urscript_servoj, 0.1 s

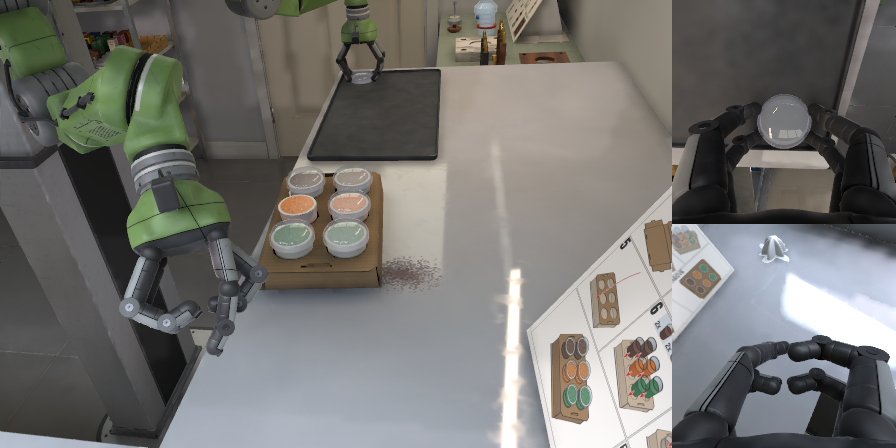R joints 36 -31 51 93 139 84 -91, 410 -527 181, 35 -61 -71, -87 -50 0, 0, tips 0 0 147, 18 11 108, -18 11 108, -18 -11 108. L joints 53 30 -1 64 143 113 91, 385 598 18, 0 0 -100, -100 -1 0, 50, tips 19 33 146, 18 -33 146, -18 -33 146, -18 34 146. Torso joints 832. Base. Camera 618 -856 545, -20 80 -56, 98 17 -9
servoj([0.6343, -0.5481, 0.8863, 1.6171, 2.4179, 1.4574, -1.5846]) # right
rq_move(255) # right
set_thumb([0.000, 0.000, 0.147]) # right
set_index([0.018, 0.011, 0.108]) # right
set_middle([-0.018, 0.011, 0.108]) # right
set_ring([-0.018, -0.011, 0.108]) # right
servoj([0.9210, 0.5168, -0.0153, 1.1159, 2.4961, 1.9729, 1.5852]) # left
rq_move(154) # left
set_thumb([0.019, 0.033, 0.146]) # left
set_index([0.018, -0.033, 0.146]) # left
set_middle([-0.018, -0.033, 0.146]) # left
set_ring([-0.018, 0.034, 0.146]) # left
set_torso([0.832])
set_base([0.000, 0.000, 0.0000])

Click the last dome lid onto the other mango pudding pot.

servoj([0.6359, -0.5495, 0.8869, 1.6189, 2.4194, 1.4576, -1.5863]) # right
set_index([0.018, 0.011, 0.109]) # right
servoj([0.9205, 0.5062, 0.0007, 1.1365, 2.4738, 2.0124, 1.5648]) # left
rq_move(184) # left
set_thumb([0.019, 0.030, 0.145]) # left
set_index([0.018, -0.028, 0.145]) # left
set_middle([-0.018, -0.028, 0.145]) # left
set_ring([-0.018, 0.027, 0.145]) # left
set_base([0.000, 0.000, -0.0002])
